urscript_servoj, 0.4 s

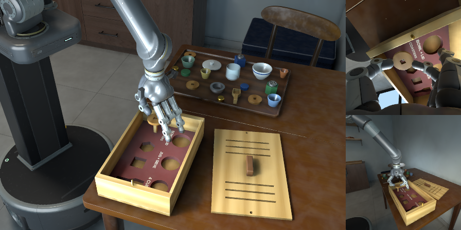R joints -13 40 -5 99 -8 48 -3, 616 93 89, -1 0 -100, 100 -6 -1, 44, tips 0 -36 159, 30 95 176, 0 31 161, -30 95 176. Torso joints 731. Base. Camera 1322 -611 936, -51 57 -64, 74 67 1
servoj([-0.2339, 0.7014, -0.0882, 1.7284, -0.1394, 0.8437, -0.0525])
rq_move(181)
set_thumb([0.000, -0.036, 0.159])
set_index([0.030, 0.095, 0.176])
set_middle([0.000, 0.031, 0.161])
set_ring([-0.030, 0.095, 0.176])
set_torso([0.731])
set_base([0.000, 0.000, 0.0000])

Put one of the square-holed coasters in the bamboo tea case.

servoj([-0.2218, 0.7127, -0.0823, 1.7333, -0.1268, 0.8158, -0.0562])
rq_move(206)
set_thumb([0.000, -0.027, 0.155])
set_index([0.030, 0.096, 0.176])
set_middle([0.000, 0.015, 0.154])
set_ring([-0.030, 0.096, 0.176])
